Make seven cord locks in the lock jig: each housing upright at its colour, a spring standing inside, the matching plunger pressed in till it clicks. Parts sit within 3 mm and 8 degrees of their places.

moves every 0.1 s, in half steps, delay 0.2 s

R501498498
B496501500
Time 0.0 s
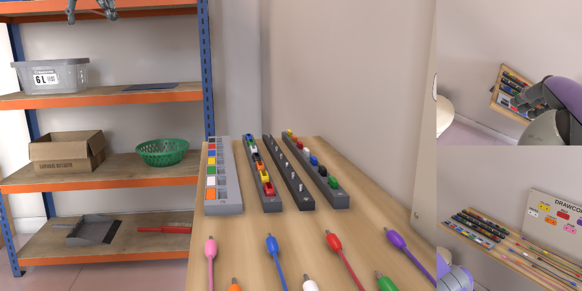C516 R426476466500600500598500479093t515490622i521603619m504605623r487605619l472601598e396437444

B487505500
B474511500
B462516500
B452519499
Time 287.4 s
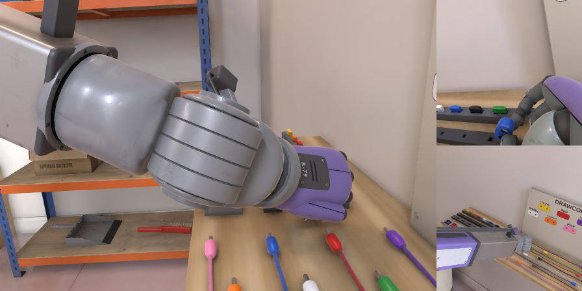C516 R522541351499555584600501501000t518536604i519558604m507532570r493529565l483531557e472505313

R498494499540500501500
R498494499538500502500
R498496499525500500500
hold
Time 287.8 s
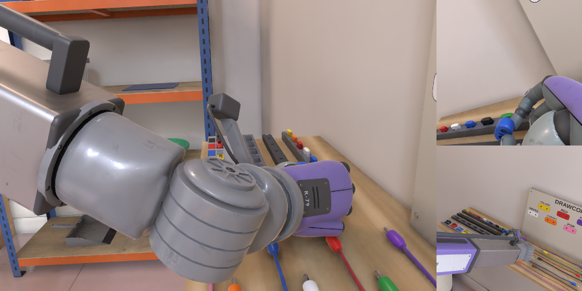C516 R522539351499534594600500501000t518536604i519558604m507532570r493529565l483531557e473515309

hold
hold
Rt500501499i500496498m500500502l500500502
R500498500497500501500m500500503r499501500l500500503
R500494500486500502500i501496498m500500504r499501501
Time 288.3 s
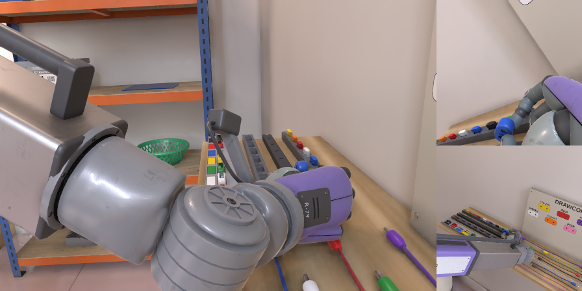C516 R522538351499523597600500501000t518536604i519558604m507532570r493529564l484531557e473519308

R498490499477500501500l500500503
R497494501494500499500t500500499i501497498m500501503r500500501l501500503
R497502501514500498500m500501503r500500501l501500504
R498500499505500498500r500500501
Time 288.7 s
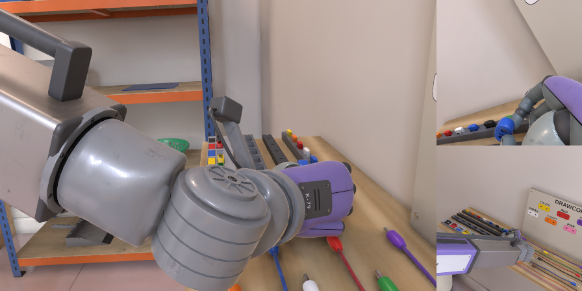C516 R523538351499529596600501501000t518536604i519559604m507532573r492529566l483531558e473515309

R499494497487500500500
R498494499496500500500
R498502499516500499500
R498504499521500499500
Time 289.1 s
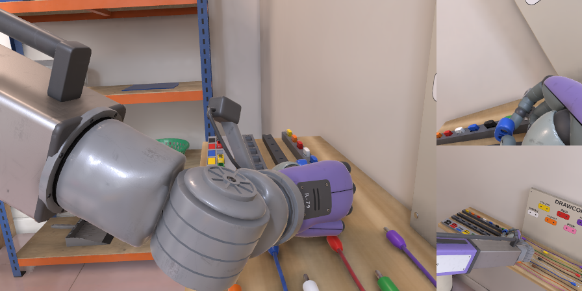C516 R523538351499531595600500501000t518536603i519558604m507533576r492530569l483531561e473515309

R498502499
hold
hold
R498498499484500501500t500502499i500496498
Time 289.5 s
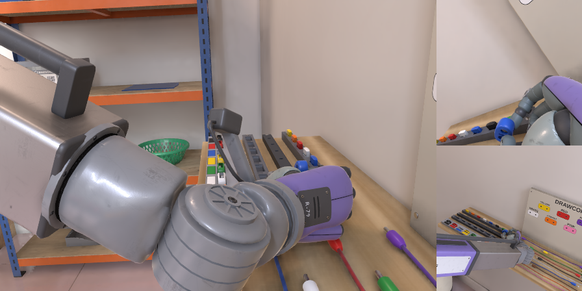C516 R523538351499523597600500501000t518536603i519558604m507533576r492530569l483531561e473519308

R498496499470500500500m500500499r500500498
R498494499462500500500t500501499i500497499l500500501
R496496498459500501500m500500501r499500499
R498494499457500500500l500500502
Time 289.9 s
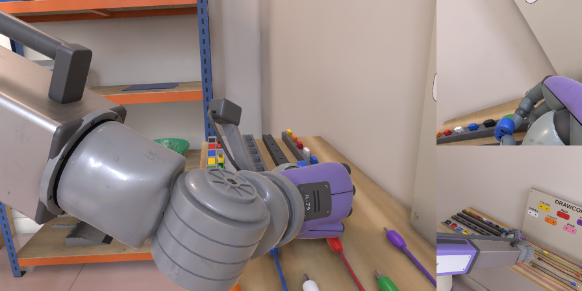C516 R523539351499532595600500501000t518536604i519558604m507533576r492530569l483531561e473515309

R498496499458500498500r499500500
R498494499460500499500
R498496499460500499500
R498494499459500501500
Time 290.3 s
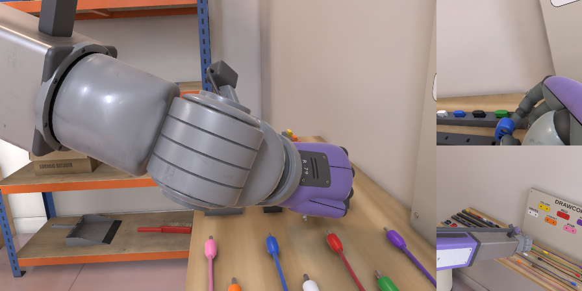C516 R523539351499557582600500501000t518536603i519558604m507533577r492530569l482531562e472504313

R498496499459500501500
R497494501459500501500
R498496499460500499500
R497496501460500499500
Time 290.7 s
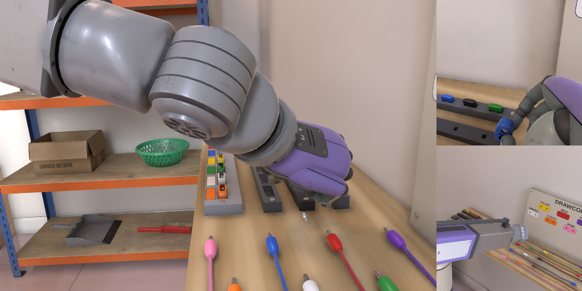C516 R522539350499578563600501501000t518536603i519558604m507533577r491530570l482531562e472495320

R498496499460500499500
R497496501459500501500i501496498r500500498l501501500
R496496503459500501500m500500499
R488494523460500499500t500502499r500500497
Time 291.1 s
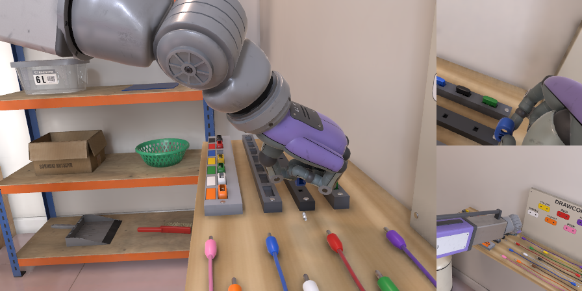C516 R522540349499592540600501500000t518536603i519558604m507533577r491530570l482531562e471488329

R480492546460498499500m500500498r500500497l501500499
R473494560462498500500m500500498r500500496
R473494560462500500500t500503498i500495497m500500497l501500498
R473494560462500500500i501495497m500499497r500500496
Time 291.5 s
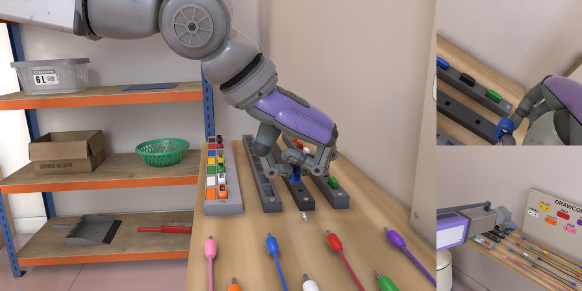C516 R521539352499599513600501501000t518536604i519558604m507533576r492530569l483531561e469483343

R473494560462500500500m500499497l501500498
R473494560462500498500m500499497r500499497
R474494559462500500500l501500499
R474494559462500500500
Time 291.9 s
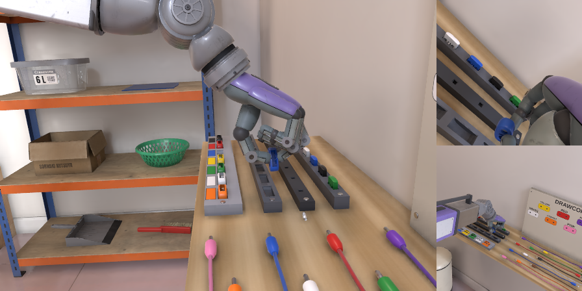C516 R516538364499599487600501501000t518536604i519558604m507533573r492530566l483531558e464482363

R474494559463500501500
R475498557463498501500
R477502553463498501500
R479504550463500501500
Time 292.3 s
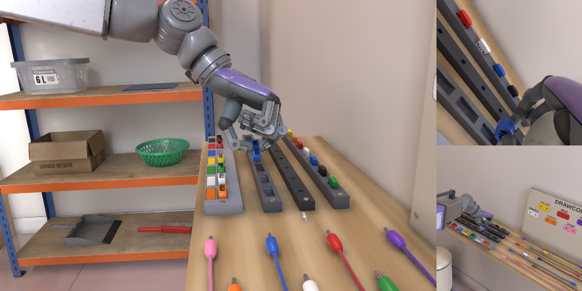C516 R511537373500594465600500500000t518536604i519558604m507532571r492529564l483531557e459483383

R479504550464500499500
R478504552464500499500
R476506551463500501500
R478506552463500501500
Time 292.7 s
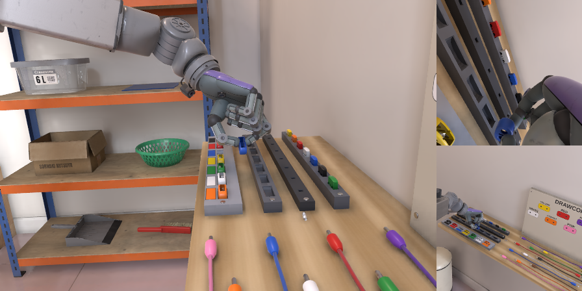C516 R506538384500580441600500501000t518536604i519558604m507532571r492529564l483531557e456488400

R479506550463500501500
R478506552464500499500
R478506552464500499500
R478504552463500501500
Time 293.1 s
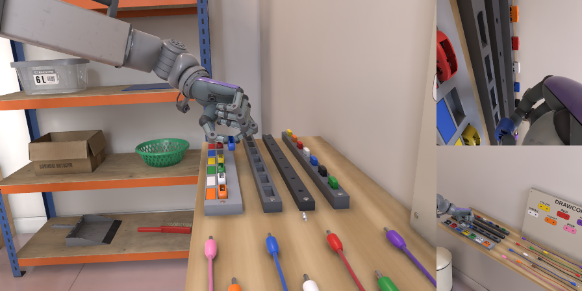C516 R502538394500563422600500501000t518536604i519558604m507532571r492529564l483531557e454496417

R478506547465500502500
R487504529478500500500
R494504511491500500500
hold
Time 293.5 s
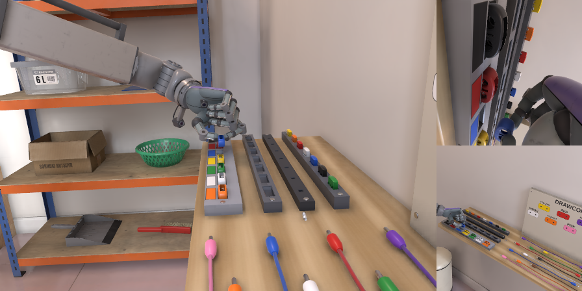C516 R498539403501545411600500501000t518536604i519558604m507532571r492529564l483531557e451505432

hold
hold
R498508499
R498518499
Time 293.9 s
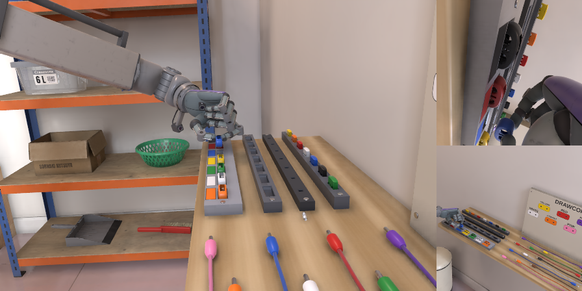C516 R497540405501538408600500501000t518536604i519558604m507532571r492529564l483531557e450507435

R498516499
hold
hold
hold
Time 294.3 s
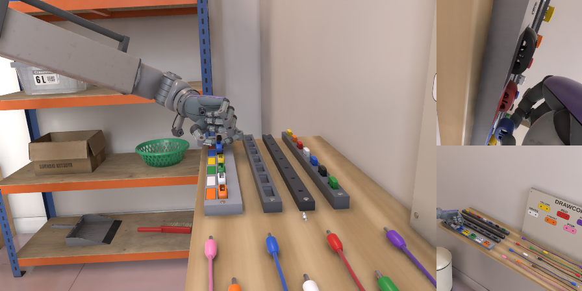C516 R497542405501538408600500501000t518536604i519558604m507532571r492529564l483531557e450510435

R498500499
R498502499
R498504499
R501504498
R501504498
R499506497
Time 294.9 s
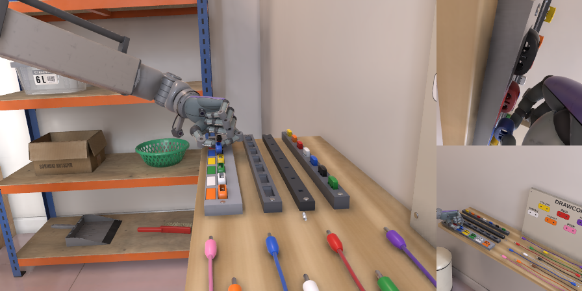C516 R497543405501538408600500501000t518536604i519558604m507532571r492529564l483531557e450510435

R498498499
hold
hold
hold
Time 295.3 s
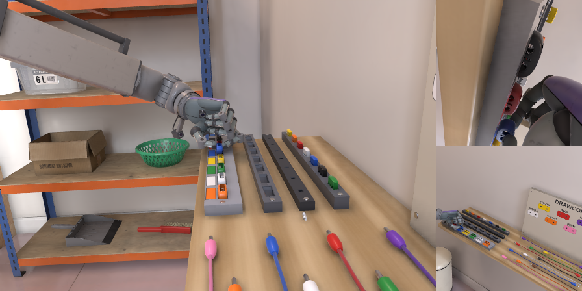C516 R497543405501539408600500501000t516537603i519558604m507532571r492529564l483531557e451510435

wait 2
Rt502502499i501496498m500500499
Rt501501499i500498499
Rt500499500i500501500m500500501r500500499l499500500
Rm500500501r501500500l501500500
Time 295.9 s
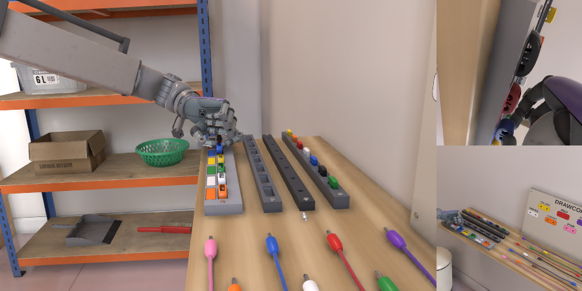C516 R497543405501539408600500501000t517537604i519559604m507532571r492529564l483531557e451510435

Rt500499500r500500501l501500500
Rt500499500i500501500r499500500l501500500
R499498497t500497501i500502500r499500500
Rt500494500i499506501m500500503r500500502l500500502
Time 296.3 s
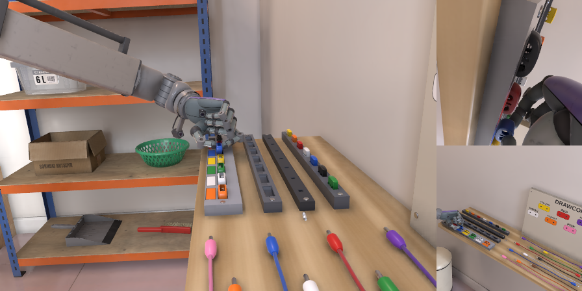C516 R497543405501539408600500501000t517536604i519560604m507532571r493529564l483531557e450510435

Ri499505501m499502509r500501507l500499505
Rt501498500m499502511r500501506l500501507
Ri499500500m499502510l500500507
Rm500503507r499502507l500501507
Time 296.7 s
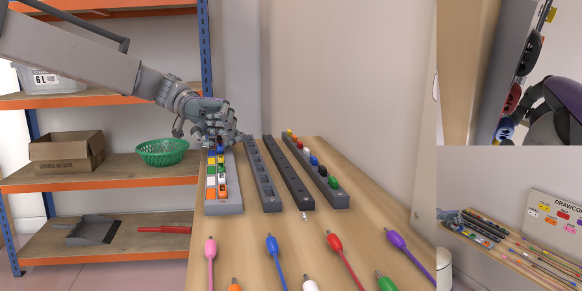C516 R497543405501538408600500501003t517531604i519565605m507532574r492529567l483530559e451510435

Rm500501503l500501505
Rm500501503r499501504l500502504
Rm500501502r500501502l500501502
Rr500500501l500501502
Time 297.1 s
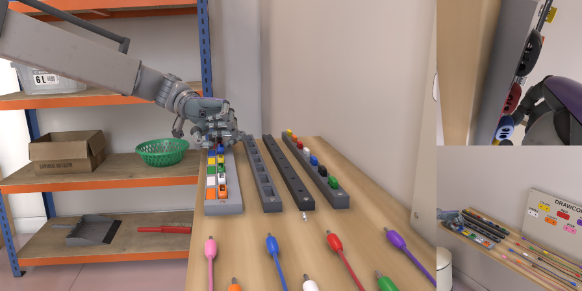C516 R497543405501538408600500501005t518531604i518565605m507535584r492531576l482531567e451510435

R498496499m500501501
R498488499l500500502
R498480499
R499476497
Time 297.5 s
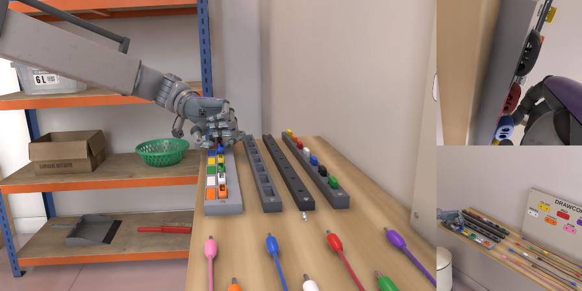C516 R497543405501538408600500501005t518531604i518565605m507536586r491531578l482532569e450510435

R499476497
R499478497
R504480488504500500500
R514486460518500500500
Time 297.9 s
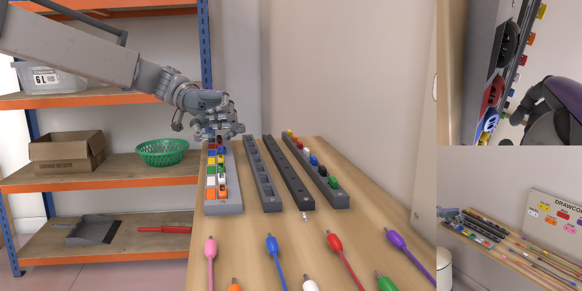C516 R497539405501539408600500501005t518531604i518565605m507536586r491531578l482532570e450507435

R523492433532500499500
R528494420538500500500
R529494418538500500500
R531494419538502500500
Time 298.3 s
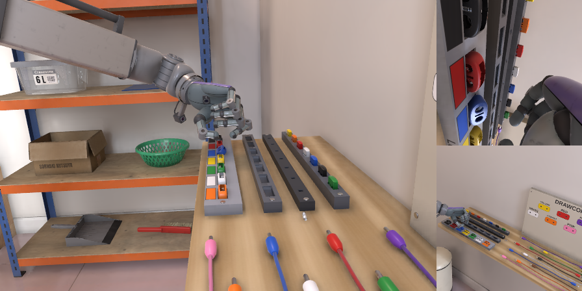C516 R499537399501548412600500501005t518531604i518565605m507536586r491531578l482532570e452501426

R531494419539502498500
R530494421539500498500
R528494420539500498500
R528494420537500499500
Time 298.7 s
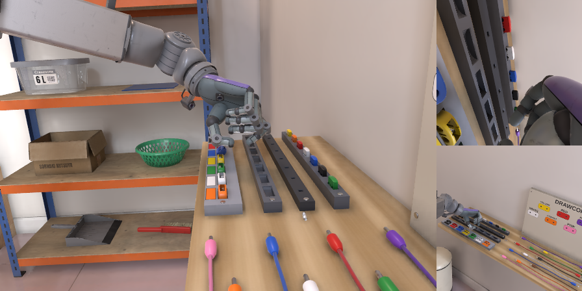C516 R507537382499572431600501500005t518531604i518565605m507536586r491531578l482532570e457492406

R529494418537500499500
R531494419538500500500
R531494419539500498500
R530496421539500498500
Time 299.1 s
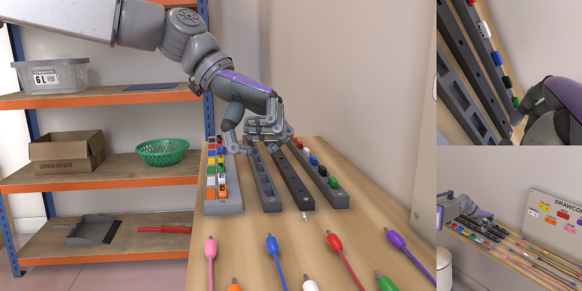C516 R513537367499587451600501500005t518531604i518565605m507536586r491531578l482532570e461485384

R528496420538500500500
R528496420538500500500
R528496420539500498500
R528496420539500498500
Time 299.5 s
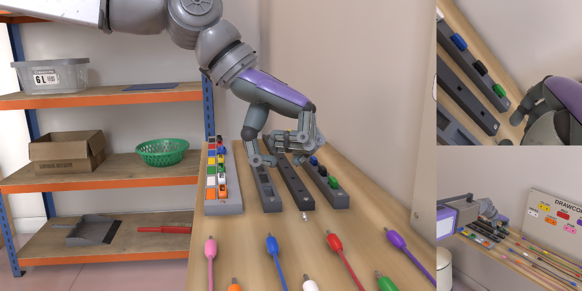C516 R519537353499597476600501500005t518531604i518565605m507536586r491531578l482532570e467482361

R524498432532500499500
R514506460519500499500
R503510486
R498508499
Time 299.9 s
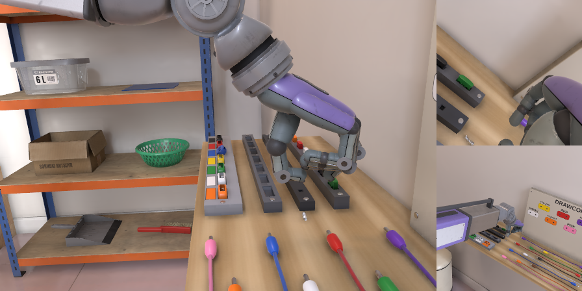C516 R525537339499600499600501501005t518531604i518565605m507536586r491531578l482532570e472481339

hold
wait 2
Rt500503500i501497499
Rt500501499i501498499
Rt500504498i501496498m500499498r500499497l501500498
